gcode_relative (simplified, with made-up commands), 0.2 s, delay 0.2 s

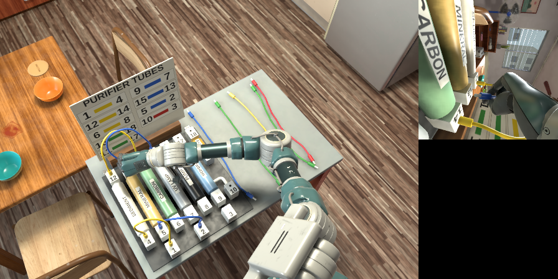R 697 -185 899, 81 -19 -55, 30 95 11, 0, tips 9 52 118, 19 41 119, 6 46 61, -10 44 55, -22 43 50. Base. Camera 132 190 2092, 25 -43 -87, -87 -49 -1

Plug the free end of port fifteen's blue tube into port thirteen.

G91 G1 X-8.8 Y0.5 Z15.5 A-3.7 B-2.8 C5.2 S0.5
M100 (thumb) 0.3 1.2 0.3
M100 (index) 0.5 -1.1 -0.3
